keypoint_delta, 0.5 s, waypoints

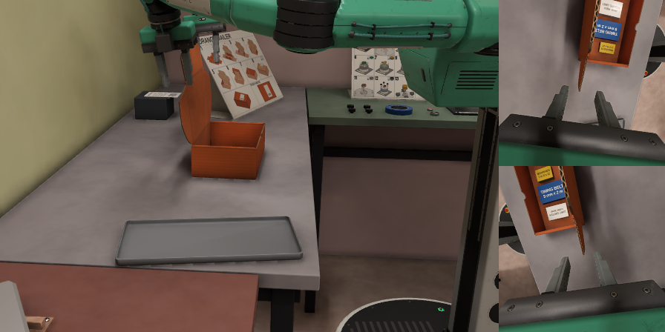R -114 223 1575, 9 98 -20, -98 11 14, 39. L -156 220 1231, 15 98 16, 98 -12 -15, 43. Base. Camera 465, 0 32 95, 100 -1 0

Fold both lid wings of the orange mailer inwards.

R498517495501499500501500500 L500518503496501501505500500 B500500500
